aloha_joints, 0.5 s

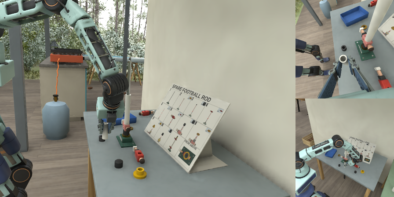R joints 34 69 -9 75 40 69 -154, 481 -203 97, 1 61 -79, 100 -3 -1, 23. Torso joints 408. Base. Camera 312 -1081 453, 36 90 -23, 93 -35 7
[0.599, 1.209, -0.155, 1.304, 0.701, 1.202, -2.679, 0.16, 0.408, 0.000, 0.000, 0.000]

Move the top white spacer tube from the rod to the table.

[0.612, 1.325, -0.129, 1.233, 0.707, 1.143, -2.693, 0.09, 0.408, 0.000, 0.000, 0.000]
